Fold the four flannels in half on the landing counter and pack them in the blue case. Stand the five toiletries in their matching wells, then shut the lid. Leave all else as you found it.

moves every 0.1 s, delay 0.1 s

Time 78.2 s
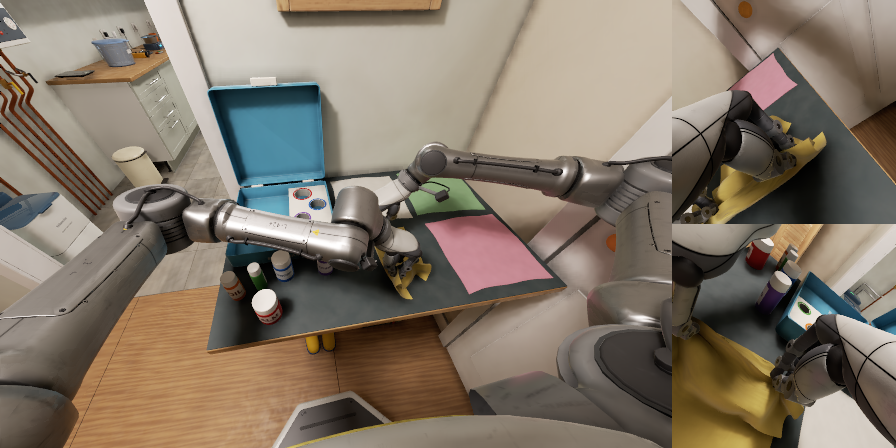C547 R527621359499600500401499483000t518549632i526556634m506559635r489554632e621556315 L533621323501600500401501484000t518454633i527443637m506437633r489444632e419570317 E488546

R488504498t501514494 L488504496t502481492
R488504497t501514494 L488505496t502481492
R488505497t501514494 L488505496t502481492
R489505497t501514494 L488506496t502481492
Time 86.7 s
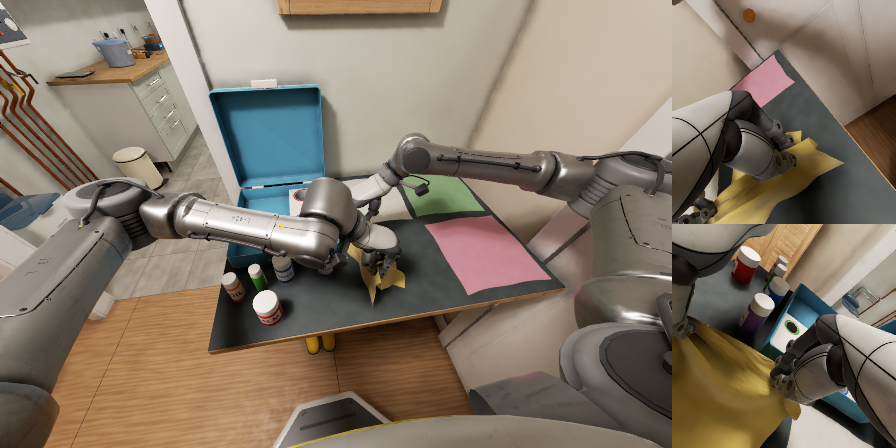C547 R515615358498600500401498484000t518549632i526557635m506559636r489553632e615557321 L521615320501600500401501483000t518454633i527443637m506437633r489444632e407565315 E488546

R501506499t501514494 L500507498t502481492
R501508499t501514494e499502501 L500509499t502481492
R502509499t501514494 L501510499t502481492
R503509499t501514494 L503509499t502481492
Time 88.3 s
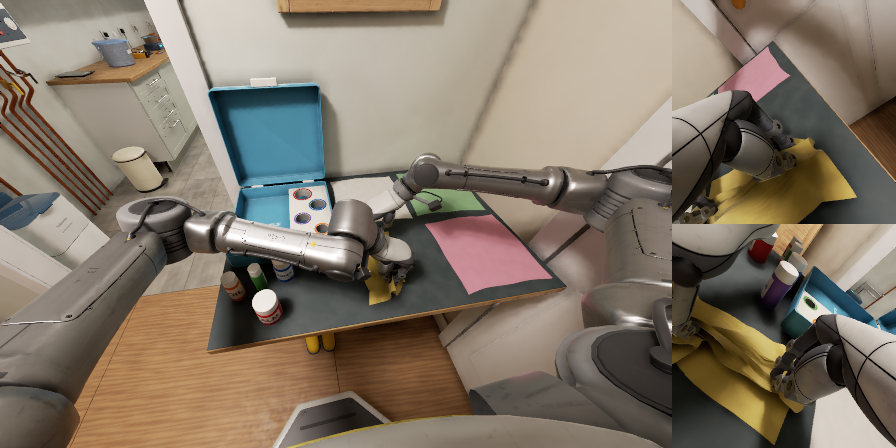C547 R526628359498600500401498484000t518549632i526557635m506559636r489553632e620560316 L532628322501600500401501484000t518454633i527443637m506437633r489445631e418575316 E488546

Rt501514494 Lt502481492
Rt501514494 Lt502481492
Rt501514494 Lt502481492
Rt501514494 Lt502481492
Rt501513494m500494497r500501500 Lt502482493i494517493m500501500
Rt499503498i499499499m501501499r499508501 Lt500493497i497507497m500496501r499494501
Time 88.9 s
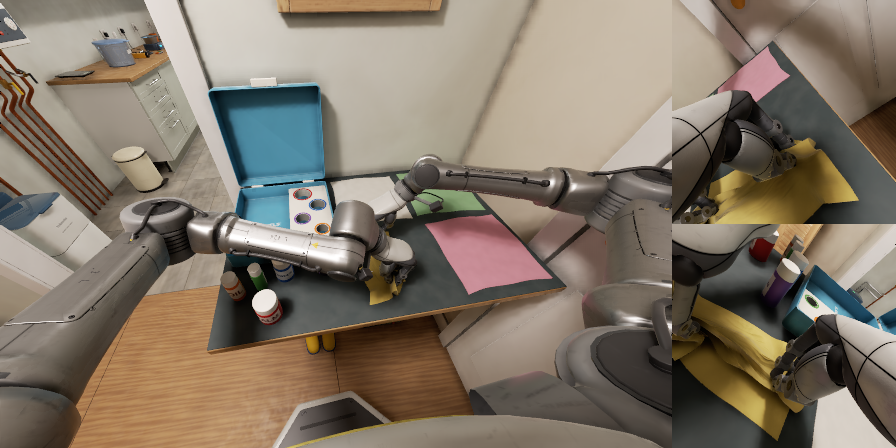C547 R527628359498600500401498484000t518549632i526557635m506559636r489553632e621561315 L533628323501600500401501484000t518454633i527443637m506437633r489445631e419576316 E488546

Rt497486502i500512501m501512500r499520501 Lt498511500i499490500m500489502r499483501
Rt496475502i501518500m500516499r500522500 Lt496522501i500481499m500485502r500479500
Rt496476502i499520500m500517500r500514499 Lt496524501i499480499m500489501r500487499
Ri499512500m500510500r500509499 Lt498514500r500491499
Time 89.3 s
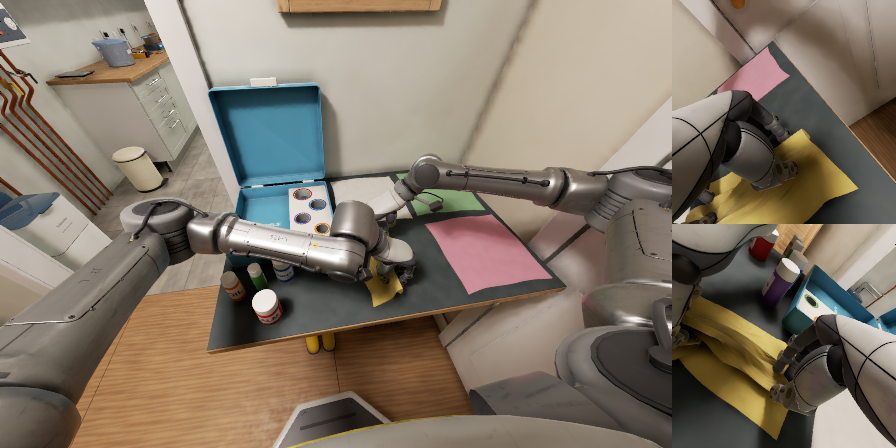C547 R527628359498600500401498484024t515531634i526571635m506572635r488573632e621560315 L533628322501600500401501484026t515469634i525429636m506424636r488426632e419576316 E488546

hold
Li500499500
hold
hold
Ri500499500
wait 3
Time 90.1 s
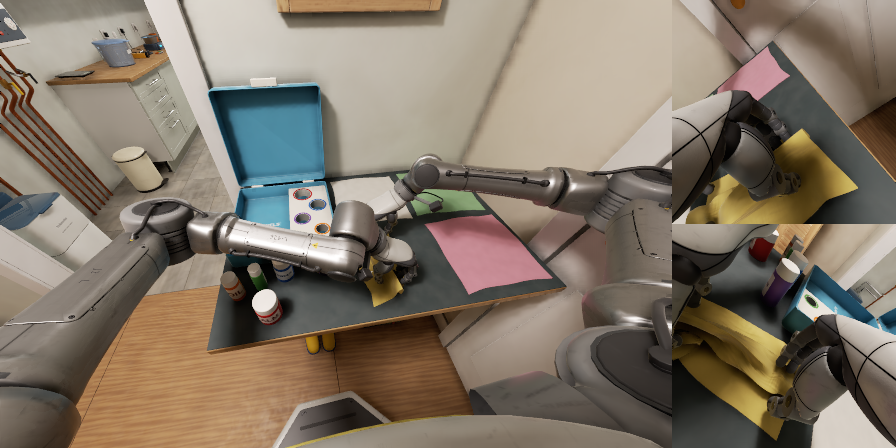C547 R527628359498600500401498484040t514522634i525578635m507579635r488580631e620560315 L533628322501600500401501484040t514478634i525421636m507421636r488421631e419576316 E488546

R500497499 L500497499
R500494499 L501494499
R501490499 L502490500
R503487499 L503487500
R505486499 L505486500
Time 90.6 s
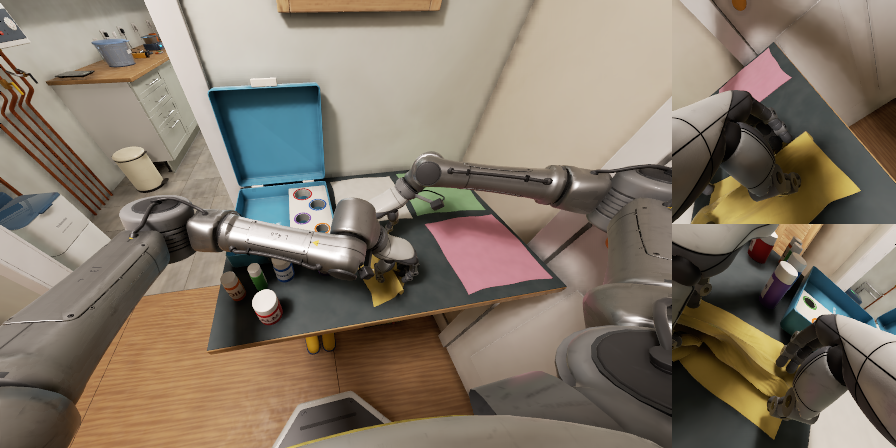C547 R527626359498600500401498484040t514522634i525578635m507579635r488580631e621559315 L533626323501600500401501484040t514478634i525421636m507421636r488421631e420574316 E488546

R507485499500500499500 L507485500
R508485500 L509485501
R509486501 L510486501
R510488501 L509489500
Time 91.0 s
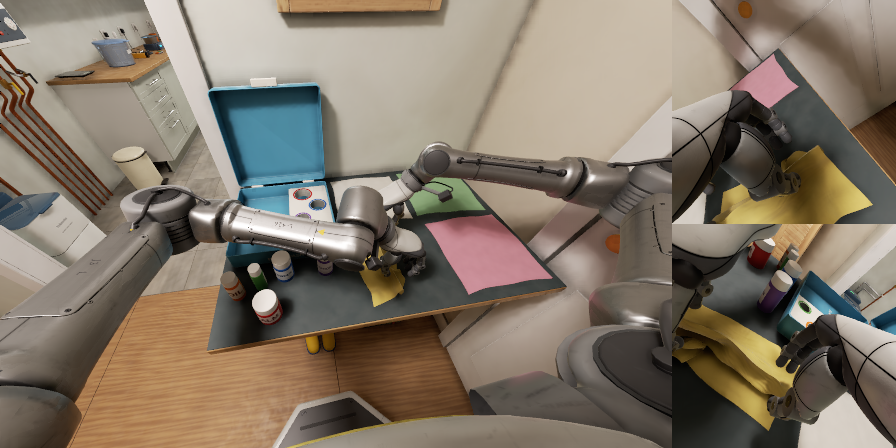C547 R530620360499600500401499484040t514522634i525578635m507579635r488580631e623556313 L537620323501600500401501484040t514478634i525421636m507421636r488421631e423570318 E488546

R509490500 L508490500e509490503
R506493500 L507492500
R505495500 L505495500
hold
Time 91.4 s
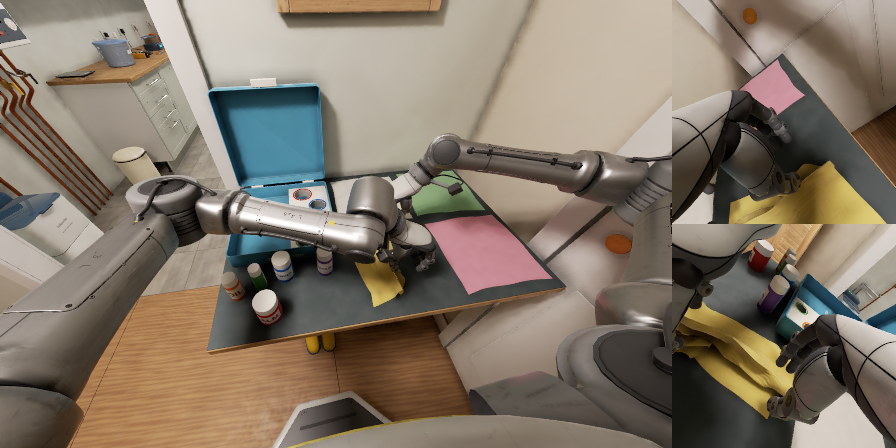C547 R534616360499600500401499484040t514522634i525578635m507579635r488580631e625553311 L541616324501600500401501484040t514478634i525421636m507421636r488421631e427566319 E488546

L500498499
R499499499
hold
Re499496502
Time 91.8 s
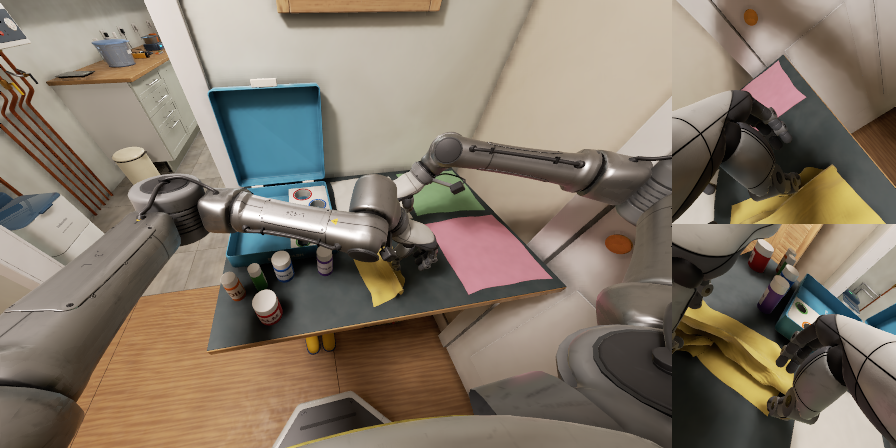C547 R535616361499600500401499484040t514522634i525578635m507579635r488580631e625553311 L541616324501600500401501484040t514478634i525421636m507421636r488421631e427566319 E488546

Re497488504
Re495480505
Re495476504
Re494479505
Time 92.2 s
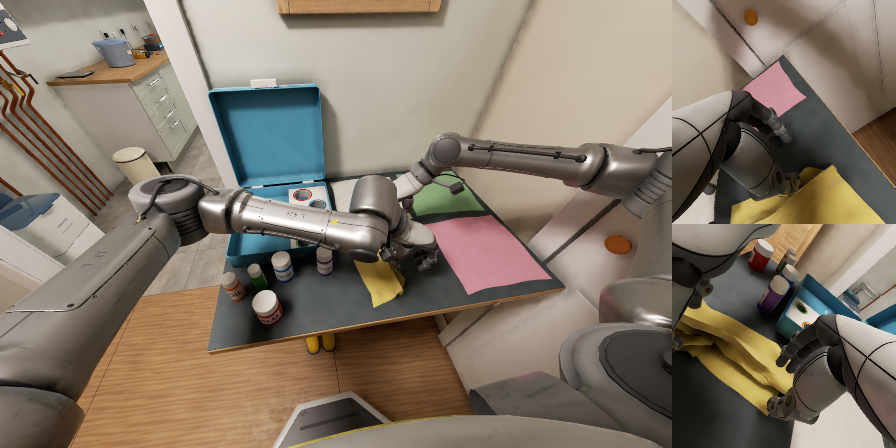C547 R535616361499600500401499483040t514522634i525578635m507579635r488580631e624548312 L541616324501600500401501484040t514478634i525421636m507421636r488421631e427566319 E488546

Re493479505
Re492478505
hold
Re496494503 L499499499
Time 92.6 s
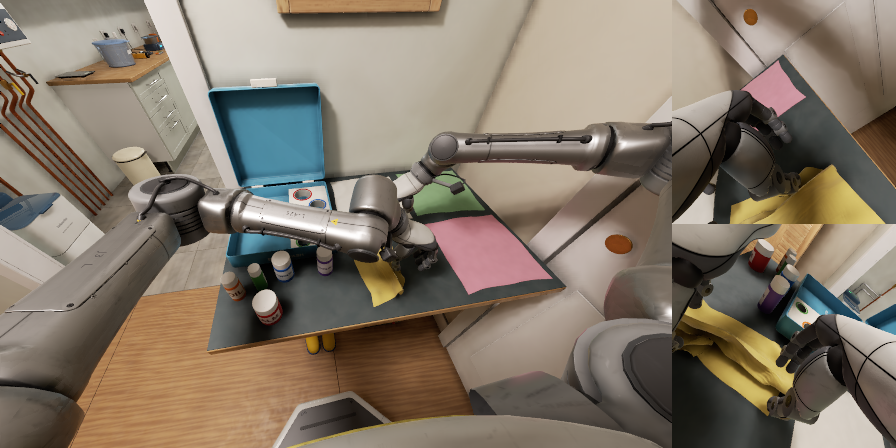C547 R535616361499600500401499484040t514522634i525578635m507579635r488580631e622537313 L541616324501600500401501484040t514478634i525421636m507421636r488421631e427566319 E488546

hold
hold
R500499498i500501500r500499500 L497499498i500501500m500501500
R501499497t501504500i500497500m500496500r500495500 L494499498t501496501i500505500m500505500r500504500
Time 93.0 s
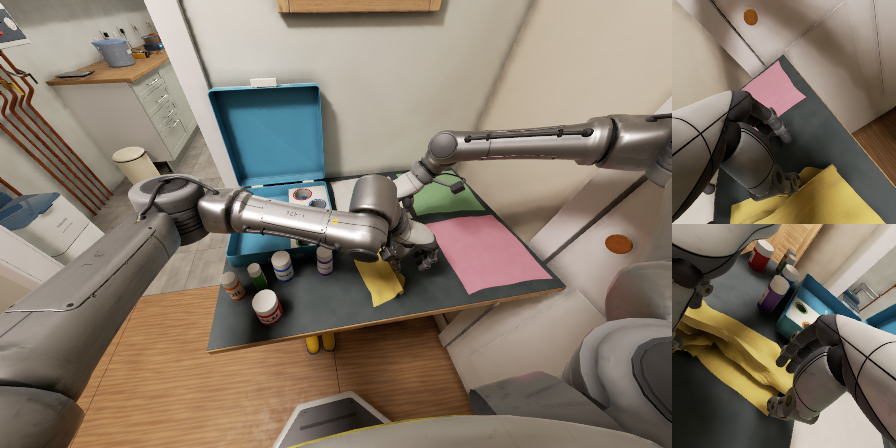C547 R535616361499600500401499484040t514522634i525578635m507579635r488580631e621535313 L541616324501600500401501484040t514478634i525421636m507421636r488421631e427566319 E488546

R501500497t501507500i500493500m500493500r500492500 L490499499t501493501i500508500m500508500r500507500
R502501496500500499500t502510500i500490500m500490500r500490500 L487500499500500499500t502490501i500510500m500510500r500510500
R503502496t502510500i500490500m500490500r500490500 L485501499t502490500i500511500m500511500r500510500
R503503496500500499500t502510500i500490500m500489500r500494500 L484501499t502489500i500506500m500506500r500511500
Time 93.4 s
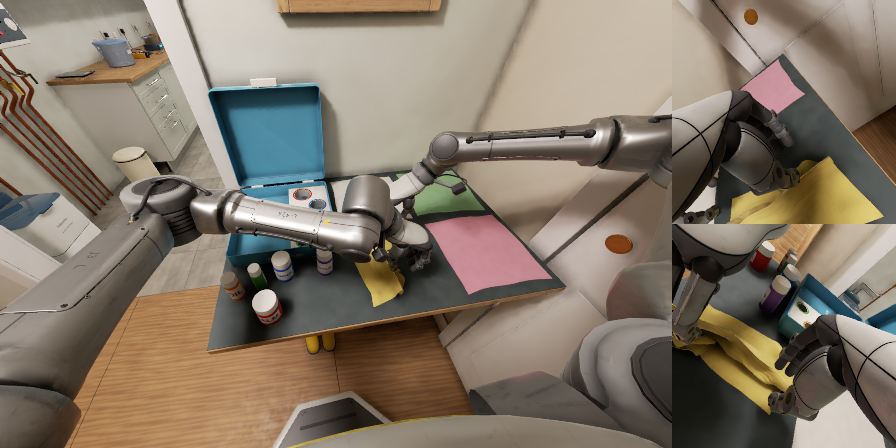C547 R536616360500600500401500484027t515529634i525572635m507572635r488571632e622535313 L538616324502600500401502483026t515471635i525429636m507429636r488428631e423567319 E488546

R503503495500500498500t501507500i500496500m500495500r500494500 L484502499t501494500i500506500m500506500r500505500
R502504495t500502500i500496500m500496500 L484502498500500499500i500502500m500501500r500504500
R501504496501500499500t500499500i500499500m500499500 L485502499t500495498i500506499m500504499
R501504496t500504498i499496499m500498499 L486503499t500498500i500502500m500501500
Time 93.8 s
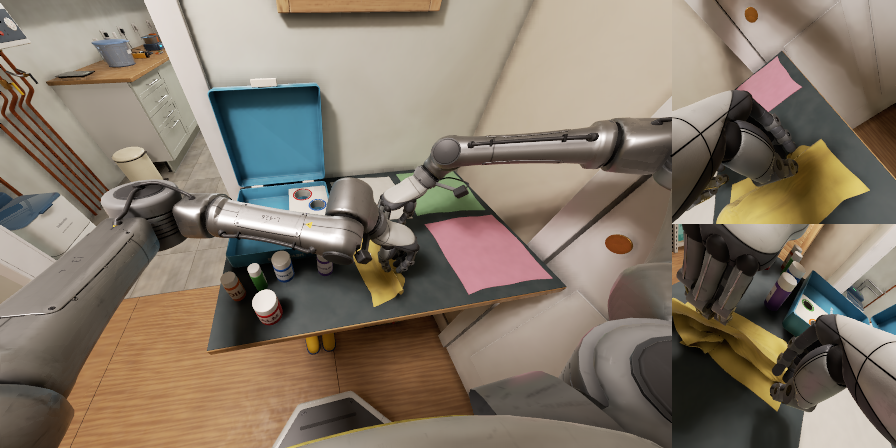C547 R538618358501600500401501484008t517538634i525563635m507563635r488563632e623535312 L531617324503600500401503483008t516462635i525437636m507438636r488437631e416568317 E488546

R501504496500500499500t500500501i500499500m500499500 L486504499i500501500m500501500
R501505496500500498500t499500500 L486504499500500499500i500499500
R500506495t500507498i500496499m500498499 L486506499
R499506495501499498500t500501500i500500501m500501500 L486508500
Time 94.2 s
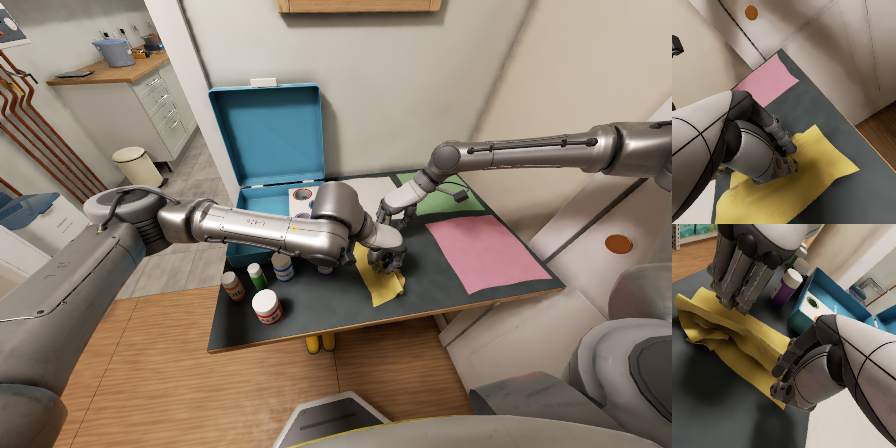C547 R539621357503600500401503484006t517539634i525561635m507561635r488562632e623536312 L525619324504600500401504483005t517460635i525439636m507439636r488438631e410570315 E488546

R499507496t500503500i500499500m500499500 L488510500500500499500
R499508497500500498500t500508497i499496498m500497499 L490511499
R499509497t500498501i500501500m500500501 L494512499
R499510498m500502501 L497512499
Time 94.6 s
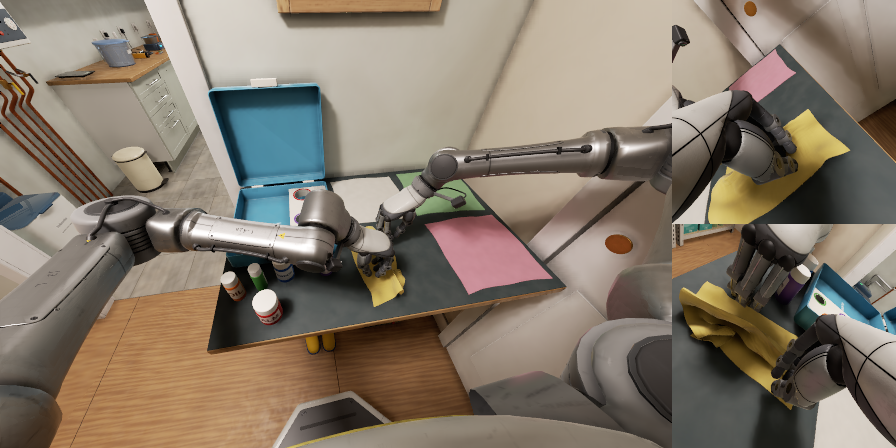C547 R539624356506600501402506483000t518544633i524558635m507559635r488562632e623537313 L520623325505600500402505483005t517460635i525439635m507439636r488438631e405573313 E488546

R498510499 L499512499
R497510499 L499511499
R497508499 L499508499
R498505498 L500505499
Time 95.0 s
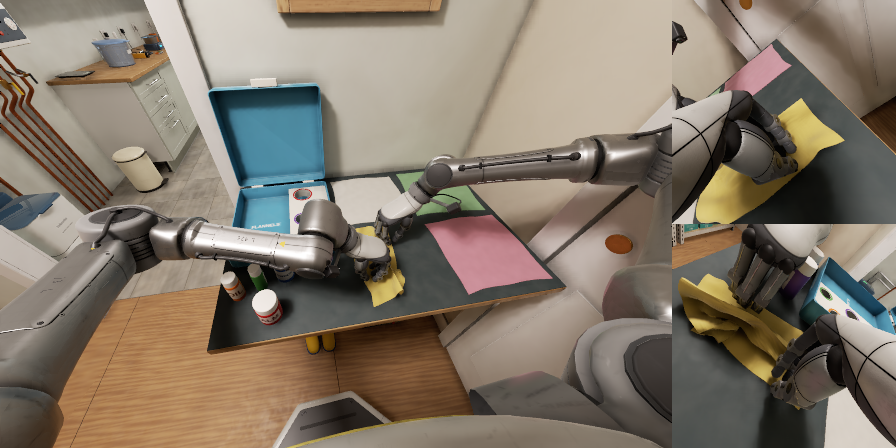C547 R538629356506600500402506483005t517540634i525561635m507561636r488562632e622540314 L519629325505600500402505483005t517460635i525439635m507439636r488438631e404577311 E488546

L500502498
hold
hold
R499499499
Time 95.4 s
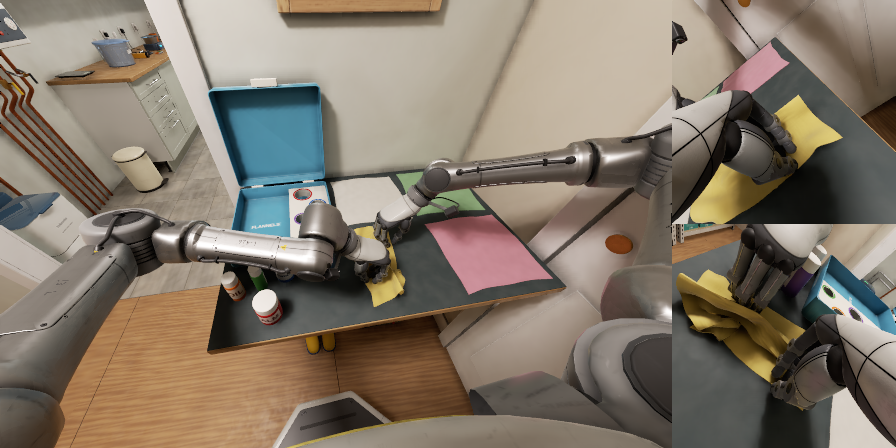C547 R538631356506600501402506483005t517540635i525561635m507561636r488562632e621540314 L520631325505600500402505483005t517460635i525439635m507439636r488438631e405578311 E488546

L499500499
R499500499
R500501499 L499500499
R500502499
L500501499t500500499
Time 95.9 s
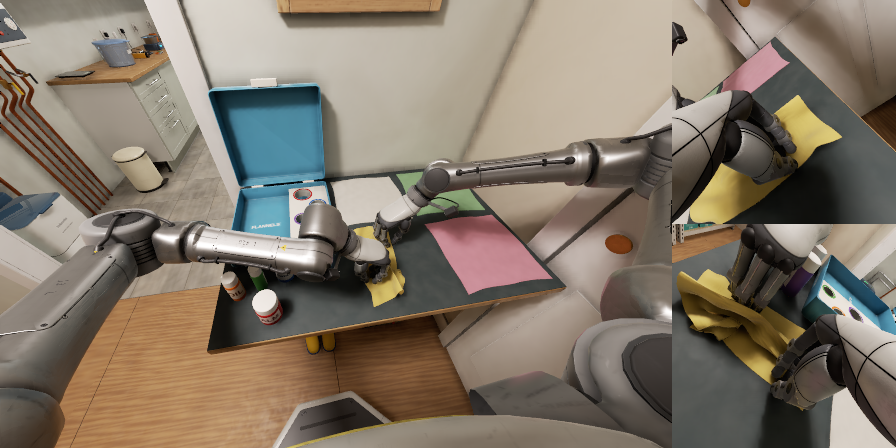C547 R538631356506600501402506483005t517540635i525561635m507561635r488562632e621541314 L520631325505600500402505483005t517460635i525439635m507439636r488438631e405578311 E488546

hold
R500501499i500501500
hold
R500501499501500499500
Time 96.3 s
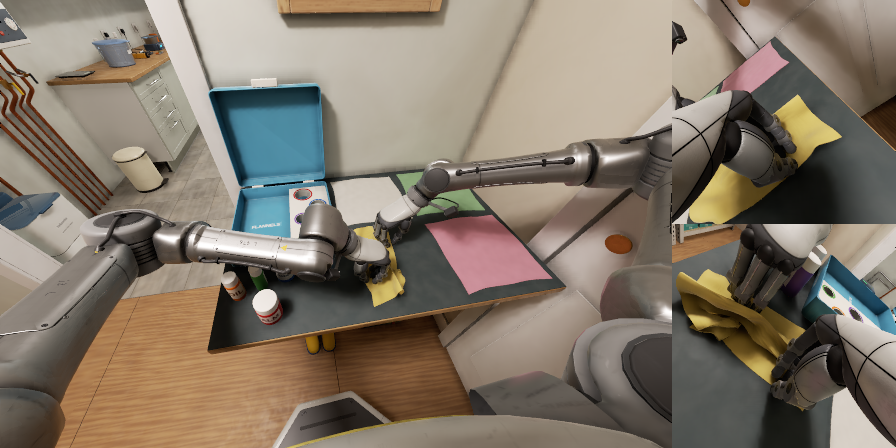C547 R538631356506600501402506483005t517540635i525561635m506561635r488562632e621541315 L520631325505600500402505483005t517460634i525439635m507439636r488438631e405579311 E488546

L499501499
hold
Ri500501501
Lt500500501
hold
Ri501502501
